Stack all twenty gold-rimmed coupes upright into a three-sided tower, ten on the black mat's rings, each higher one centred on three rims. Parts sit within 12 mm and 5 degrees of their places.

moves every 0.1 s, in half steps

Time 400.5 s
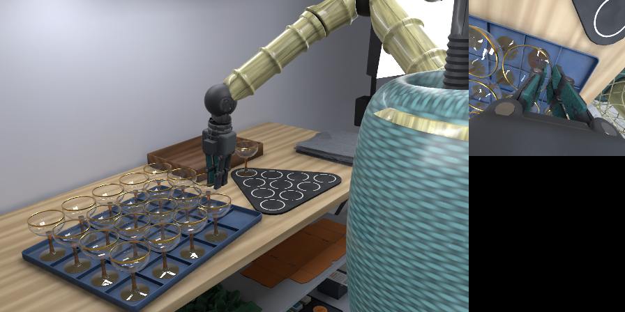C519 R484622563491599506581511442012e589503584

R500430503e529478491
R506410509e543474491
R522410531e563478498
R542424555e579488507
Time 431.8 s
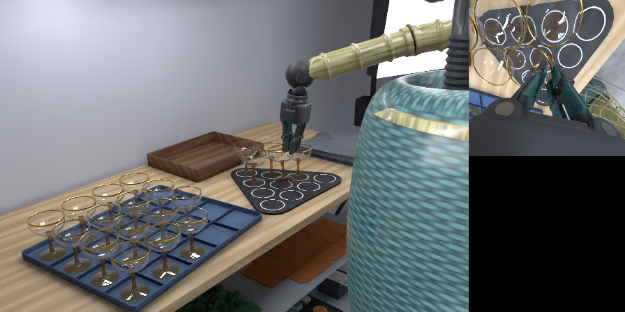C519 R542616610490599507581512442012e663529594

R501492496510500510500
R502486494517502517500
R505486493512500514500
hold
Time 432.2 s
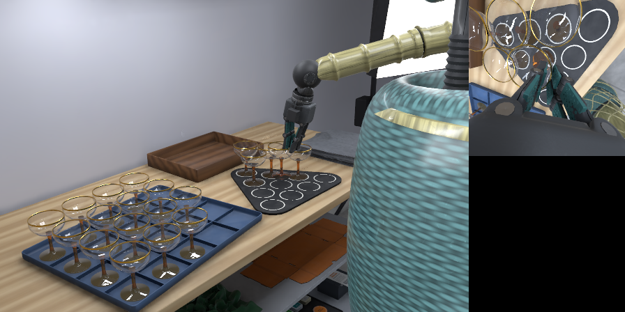C519 R542614609482597515579523444012e669531592

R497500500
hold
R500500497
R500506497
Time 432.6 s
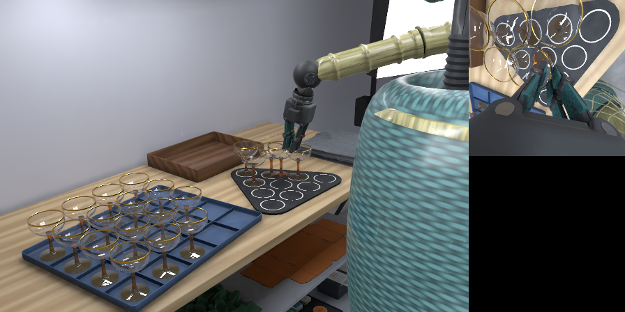C519 R542614609482597514579523444012e669531592

R498516499
R500522500503502500500
R500526500
R500524497
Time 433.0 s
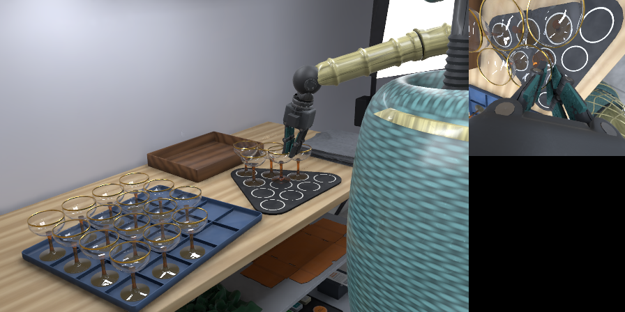C519 R542619609482597516579524443012e668532593

R500520497e499510504
R498514499e499512504
R500508500
hold
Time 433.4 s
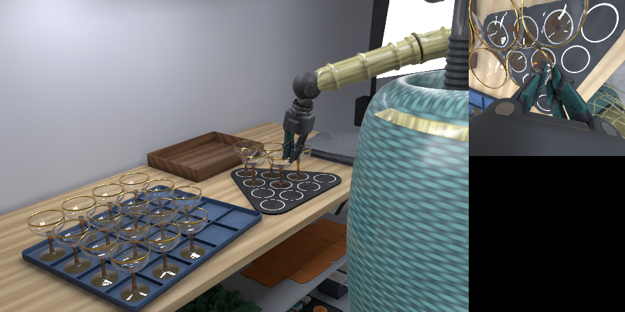C519 R542622609482597516579524443012e668533594

hold
R498502499
hold
R500498500
hold
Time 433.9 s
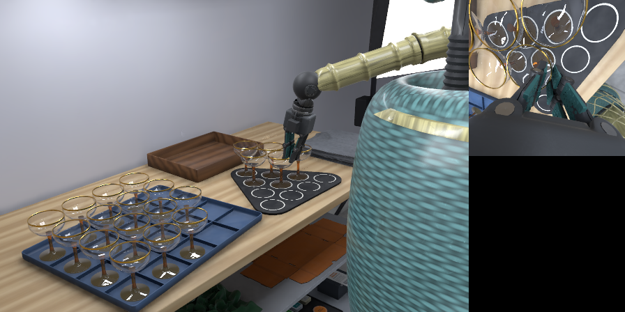C519 R542622609482597516579524443012e668533594

hold
hold
R498500499500500500524
hold
hold
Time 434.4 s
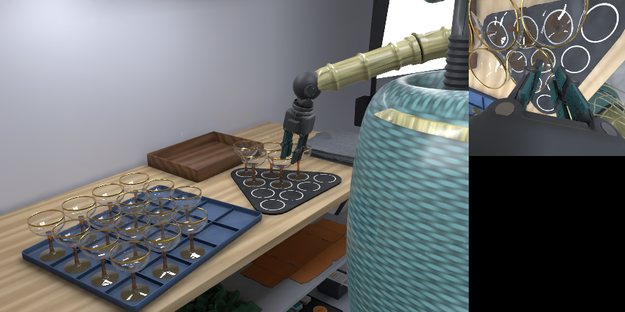C519 R542622609482597516579524443036e668533594

hold
hold
hold
R500480497
R496458495
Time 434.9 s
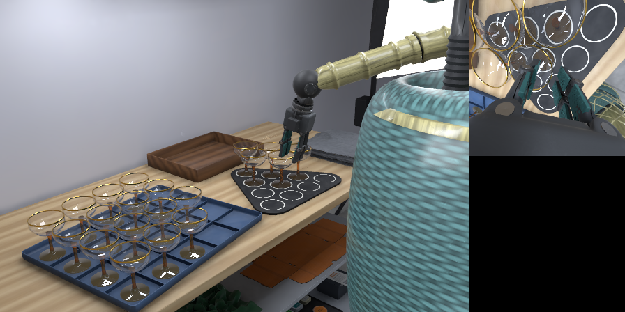C519 R542620609482597516579524443036e668533593

R478442479
R459440461500500497500
R437458443498500496500e432448503
R424480431497500498500e409450507
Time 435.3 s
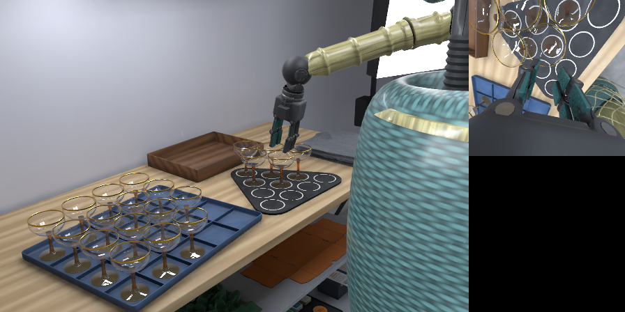C519 R532610600483597515579522443036e660524593

R420496426495500497500e399450507
R418498425495498497500e394452504
R418498425497498498500e394458498
R418498425497500498500e393464495
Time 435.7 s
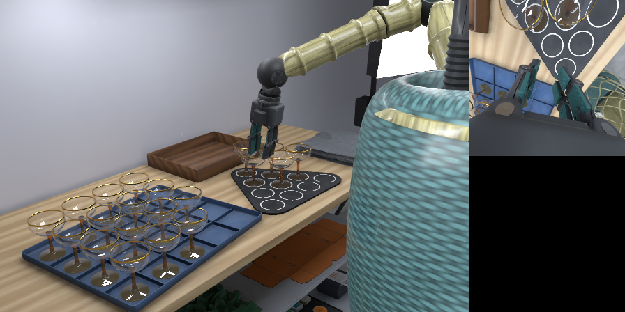C519 R515609584486598512580519443036e638513593

R418500425495500497500e393470492
R418500425495500497500e393472488
R420500426495500497500e396476485
R420498426e398480481
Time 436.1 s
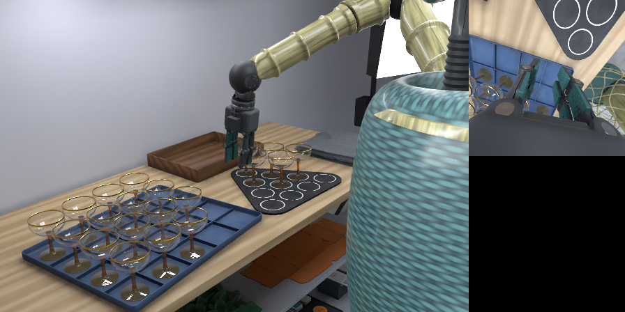C519 R499609570489599510580515442036e614507590

R418498425496500499500e399484480
R420498426497500498500e400488475
R420500426497500498500e401492474
R423504428e405496472
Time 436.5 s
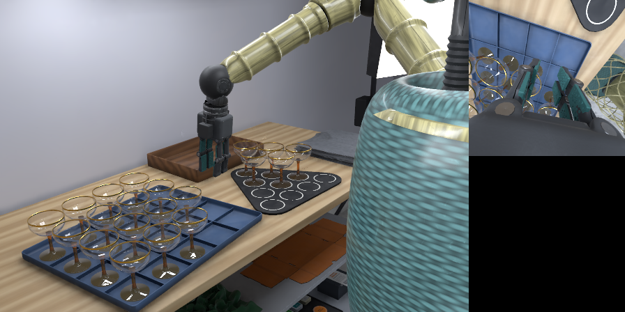C519 R480609552491599507581511442036e592504585

R432510440497500500500e418500474
R448518453e433506480
R468522470
R483522483
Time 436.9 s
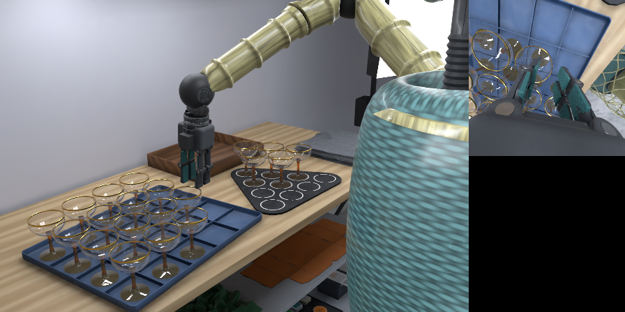C519 R470613543491599507580511442036e577504580

R495514494
R498504499500498500500
hold
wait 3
R502500501
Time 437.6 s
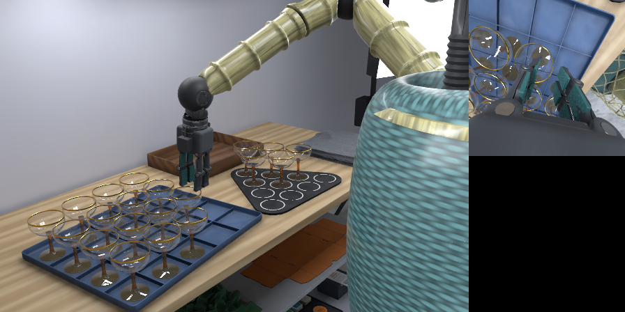C519 R470614543491599506581511442036e575505580

hold
hold
hold
R500514500
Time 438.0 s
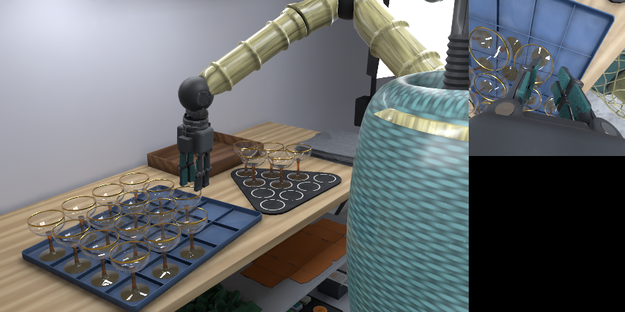C519 R470614543491599506581511442036e576505580

R500528500
R500538500
R500540500e488520506
R501534498e490520507
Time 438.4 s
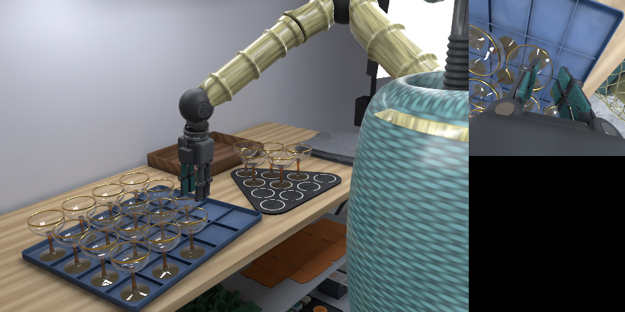C519 R470623543492599506581511442036e573508580

R500524500
R500510500
hold
hold
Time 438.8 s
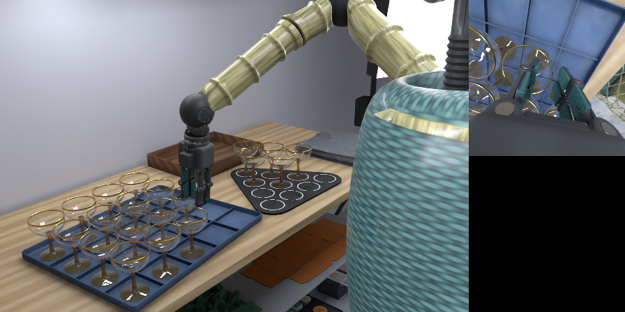C519 R470625543491599506581511442036e572509581

R500500500500502500464
hold
R500500500500500500500
hold
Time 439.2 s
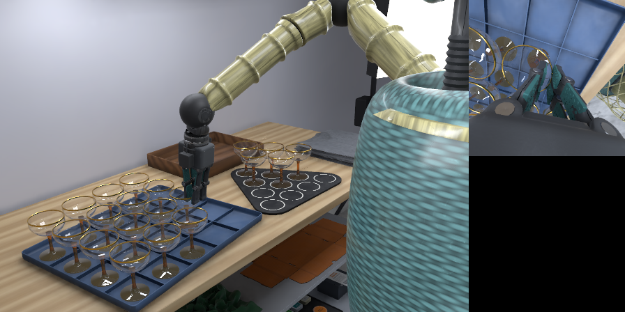C519 R470625543491599506581511442012e572509581

R501500498
hold
hold
hold
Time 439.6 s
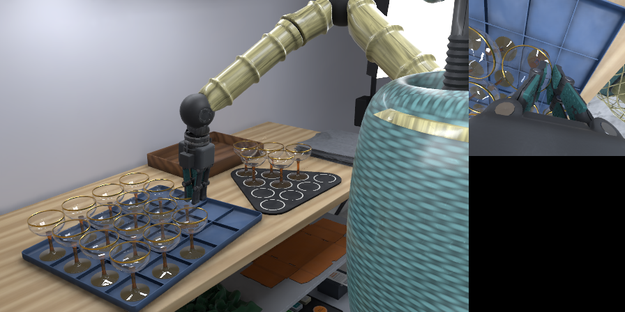C519 R470625543491599507581511442012e572509581

R500482500
R500462500
R502434501e527478497
R507416507e540472499
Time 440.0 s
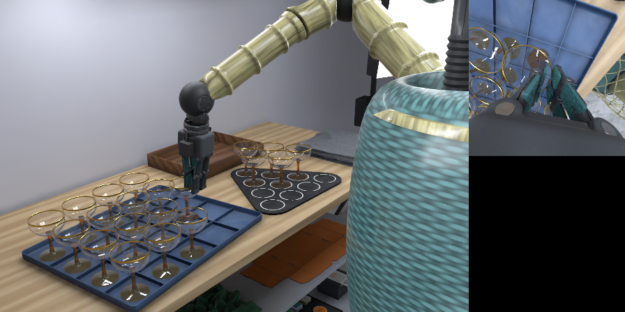C519 R470615543491599506581511442012e575506580

R528420527e563474508
R552438547e583482517
R571470563e594496527
R578492570500500500500e596508531
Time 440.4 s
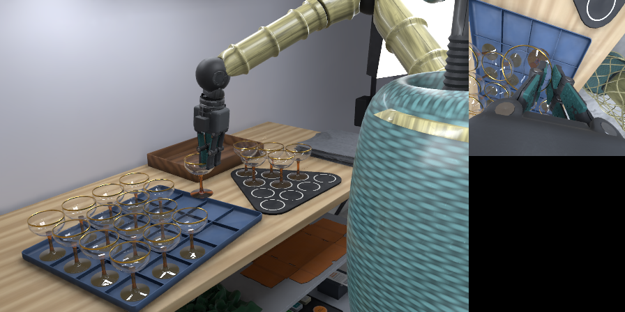C519 R482604554491599506581511442012e592502584

R578506573e596516531
R578506573e598518528
R581506572e597522525
R581506572502500501500e600524522
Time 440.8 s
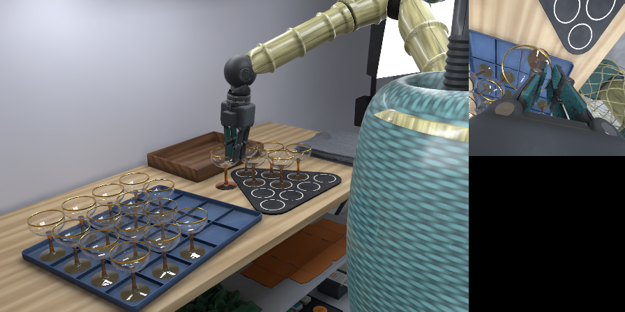C519 R500606570491599506581511442012e613507590

R580504574e600526517
R579506571e598530513
R578512570e592536512
R575516568e585538509
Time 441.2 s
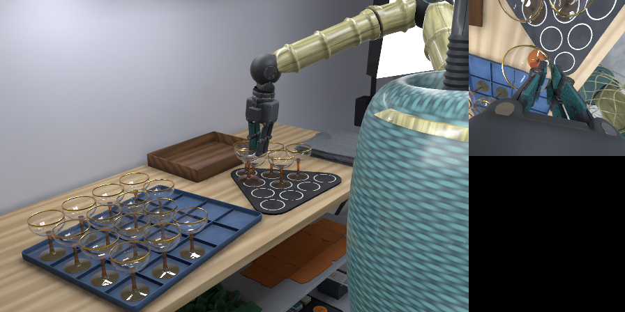C519 R517608586490599506581512442012e634514594

R561528556e566534507
R544536541e544530507
R524536522e520522507
R510530507
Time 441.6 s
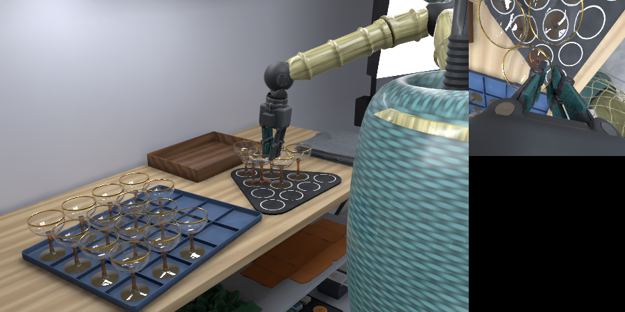C519 R525615593490599507581512442012e645521595

R503516500
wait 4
R498498499
hold
R498498499
hold
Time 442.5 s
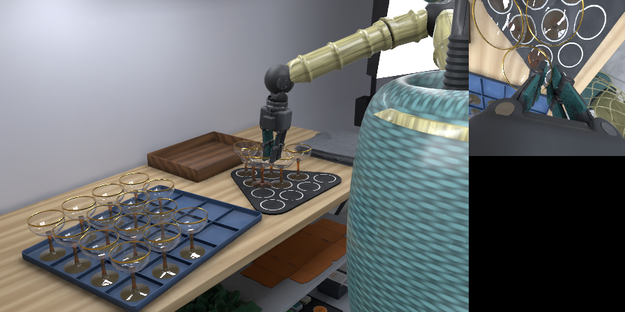C519 R525616593490599507581512442012e645521596

hold
R498510499
R500522497
R500528497503500500500
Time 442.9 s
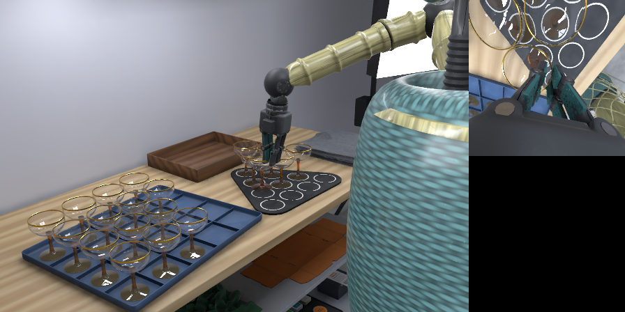C519 R525620593490599507581512442012e644522596

R501528498
R501522498
R500514500
R498506499
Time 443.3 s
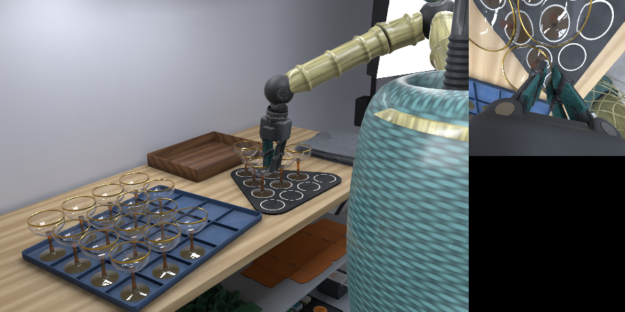C519 R525624593491599508581512442012e642522597

hold
hold
R500498500
hold
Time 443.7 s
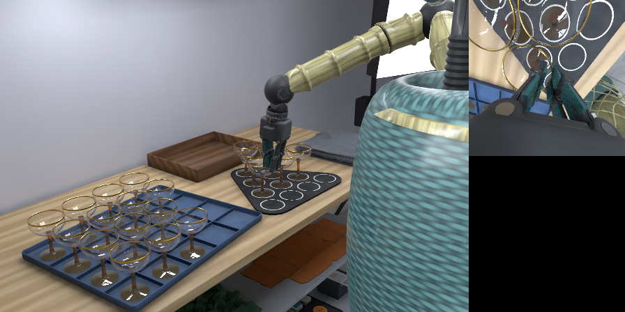C519 R525624593491599508581512442012e642522597

hold
hold
R498500499500500500524
hold
hold
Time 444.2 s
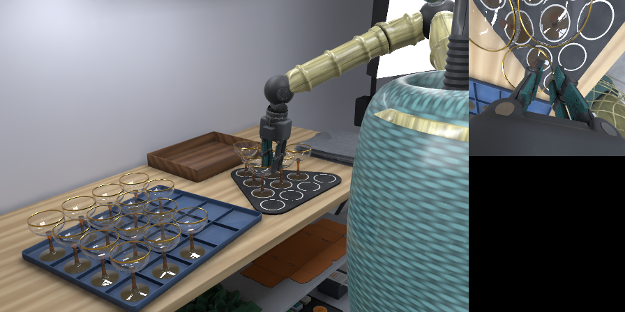C519 R525624593491599508581512442022e642522597

hold
hold
hold
R498480499
R495460497
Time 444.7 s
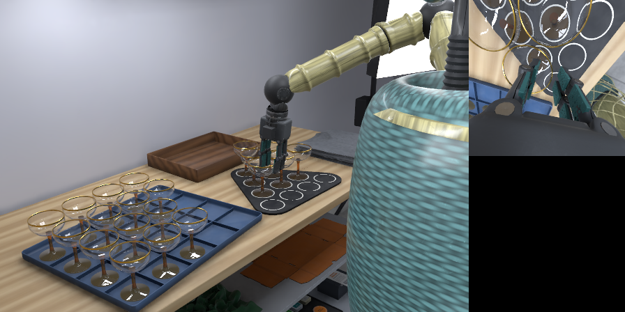C519 R525623593491599508581512442036e642522596

R476442488
R453438476e463468491
R427456465e429466493
R411480456498500499500e403468495
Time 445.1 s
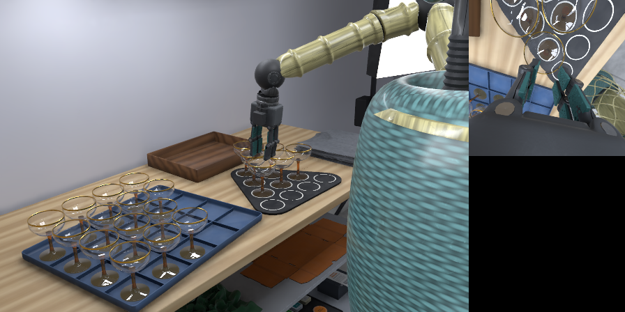C519 R516611589491599508581512442036e634515594

R403494453e393472492
R403496453e394480491
R404496452e396484488
R403496453e398488484
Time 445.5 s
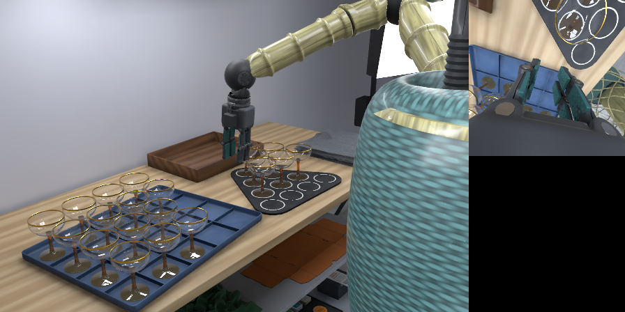C519 R495610579491599507581511442036e611510592

R405498454e399492480
R403498453e400496478
R403496453e403498475
R403496453499500502500e404502473
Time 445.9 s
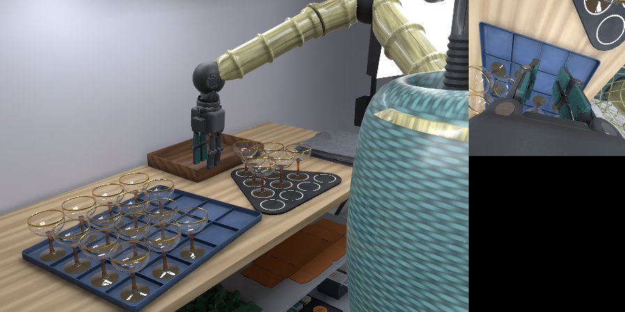C519 R475609569492599507581511442036e589509587

R406498456e408504471
R410502458e412508469
R422510464e424512473
R438516470e438516480
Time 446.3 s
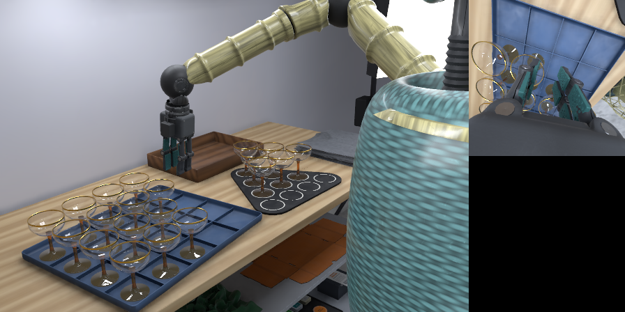C519 R456610560492599506581510442036e570510581

R461520482
R481522492
R495516497
R498504499
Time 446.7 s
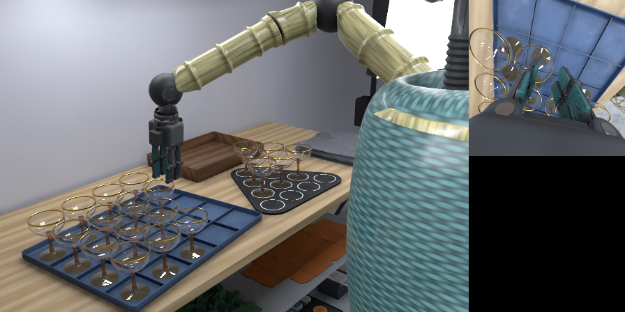C519 R450614557491599506581511442036e564513579

R500498500500500500500
hold
R501502498
R501514498
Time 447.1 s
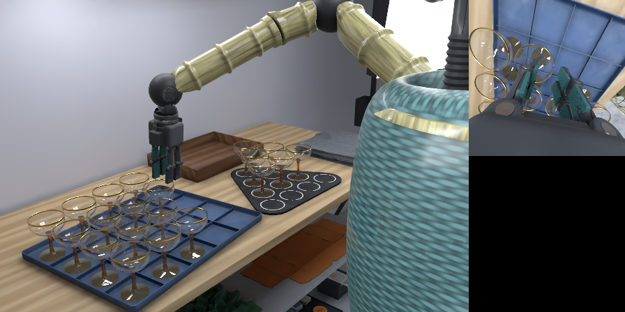C519 R450614557491599506581511442036e564513579

R500526500
R500538500
R500542500
R502536501e493520507
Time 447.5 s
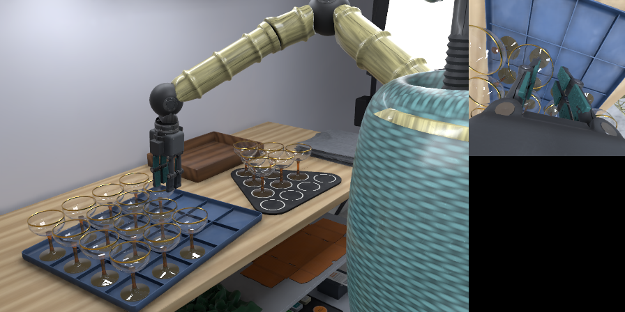C519 R450621557491599506581511442036e562515579

R502524501
R501510498
R500502497
hold
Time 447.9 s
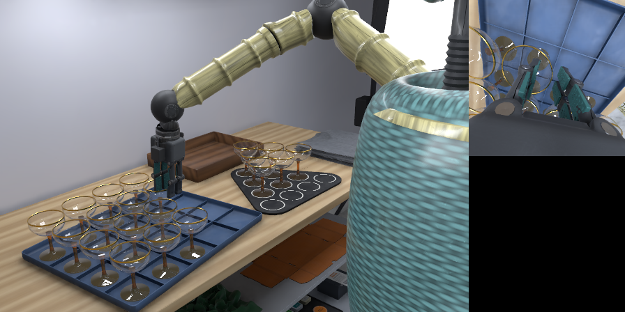C519 R450625557491599506581511442036e561517580

R500500500500500500464
hold
hold
hold
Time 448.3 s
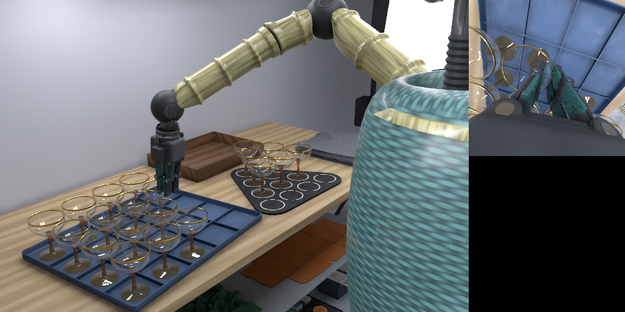C519 R450625557491599506581511442012e561517580

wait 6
R500500500
hold
hold
R500482500
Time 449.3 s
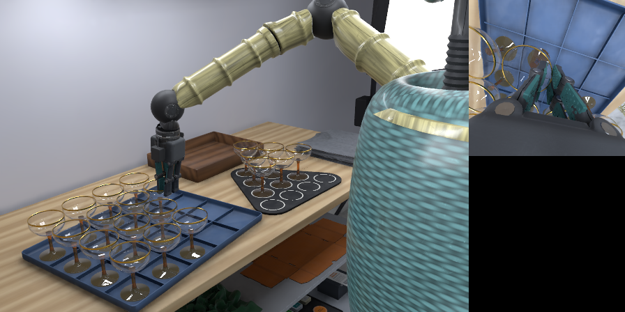C519 R450625557491599506581511442012e561517580

R502460501
R503428502e522472496
R509408504e534466497
R530404514e552460503
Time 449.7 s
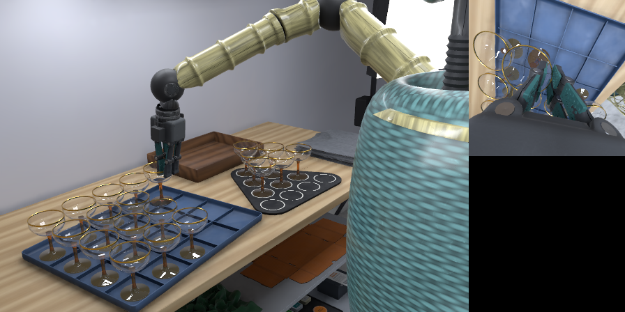C519 R452609558491599506581511442012e566512579

R554414524e573460510
R579438537e593470522
R595462546e602482529
R602478550e608492530
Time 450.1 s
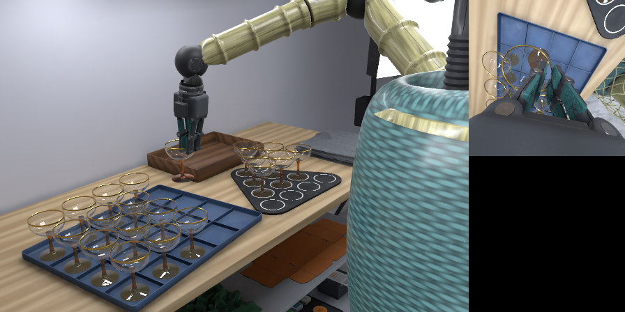C519 R469597566491599507581511442012e585505583

R605484550e611496527
R606486548e610502524
R603484549e613506521
R605486550e613510517
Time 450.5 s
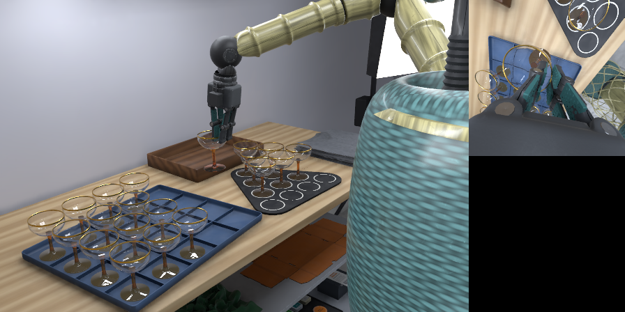C519 R491594577491599506581511442012e609505589

R605486550e613514514
R603486549e615520511
R603484549e616524506
R603486549500500500500e615530503
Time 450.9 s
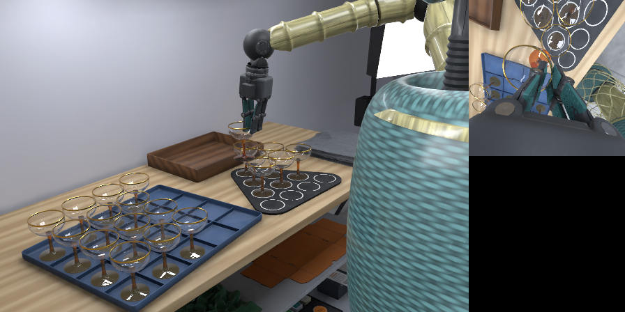C519 R514590588490599506581512442012e634510591

R605486550e613536499
R603486551e611542495
R605486550501500498500e609548492
R603484549e606552489
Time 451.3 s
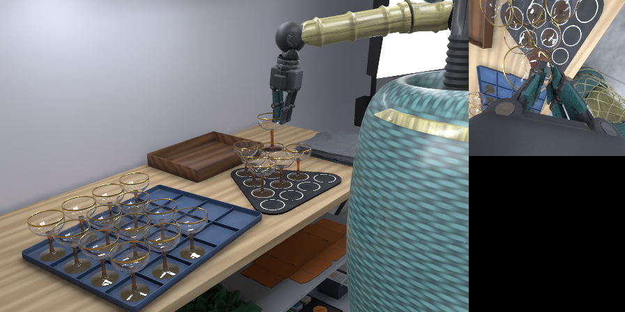C519 R536587599490599506581512442012e659519591

R603484549e600558487
R603486549e596564485
R603488549e590570483
R602494550
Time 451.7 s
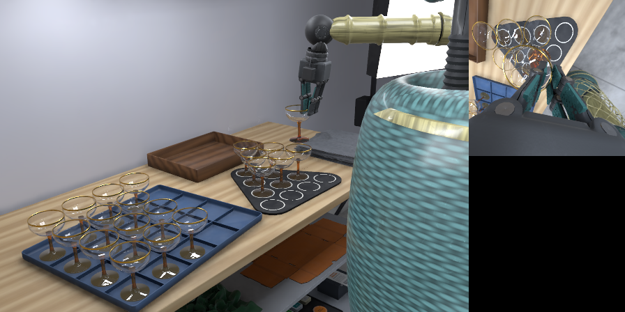C519 R558585609490599507581512442012e680533587

R600504549
R594532544501500498500
R581560538
R556586528
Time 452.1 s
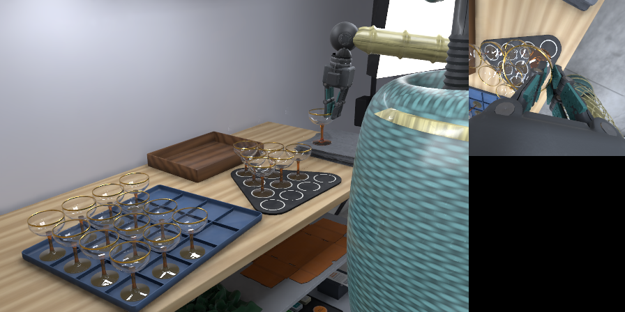C519 R577593618490599507581512442012e696552583

R533600516
R514596505
R504580498
R498558496
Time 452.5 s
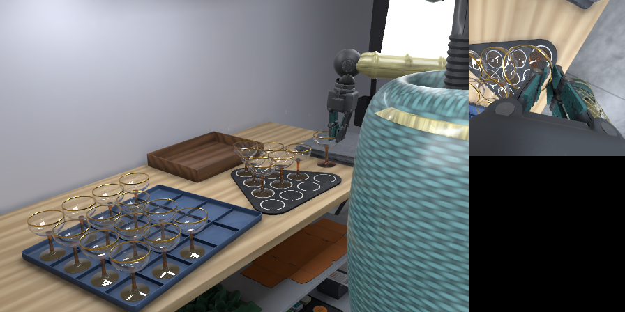C519 R580613620491599507581511442012e700563582

R498538496
R498518499
hold
hold
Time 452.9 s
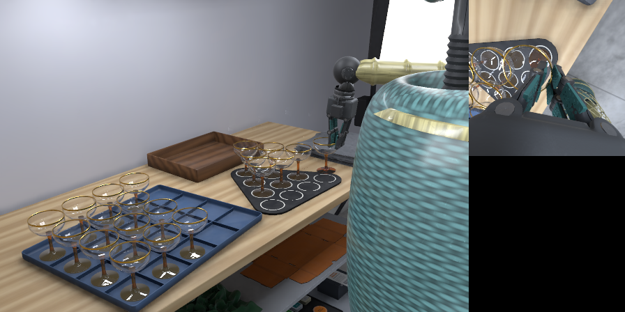C519 R580616620491599507581512442012e700565582

hold
hold
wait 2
R500496497
hold
